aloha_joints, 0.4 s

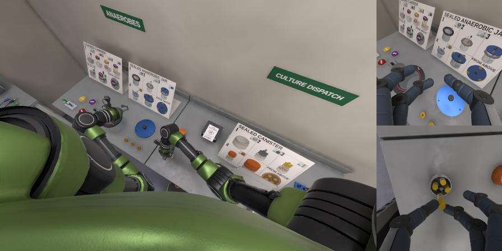R joints -54 14 75 36 -100 74, 302 176 920, 4 -1 -100, 95 -30 5, 23, tips 0 -9 144, 12 49 146, -12 13 145. L joints 53 -7 124 57 -97 51, 455 473 1148, 72 30 -62, 31 -95 -10, 33, tips 0 17 145, 12 -49 146, -12 -16 147. Torso joints 803. Base. Camera 94 14 1789, 44 8 -89, 18 -98 0
[0.925, -0.116, 2.172, 0.989, -1.692, 0.896, 0.26, 0.000, 0.017, 0.145, 0.012, -0.049, 0.146, -0.012, -0.016, 0.147, -0.937, 0.244, 1.309, 0.623, -1.751, 1.298, 0.18, 0.000, -0.009, 0.144, 0.012, 0.049, 0.146, -0.012, 0.013, 0.145, 0.803, 0.000, 0.000, 0.000]

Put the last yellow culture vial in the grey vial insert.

[0.925, -0.116, 2.172, 0.989, -1.691, 0.897, 0.26, 0.000, 0.017, 0.145, 0.012, -0.050, 0.147, -0.012, -0.016, 0.146, -0.945, 0.266, 1.168, 0.600, -1.645, 1.233, 0.07, 0.000, -0.005, 0.142, 0.012, 0.050, 0.147, -0.012, 0.007, 0.143, 0.803, 0.000, 0.000, 0.000]
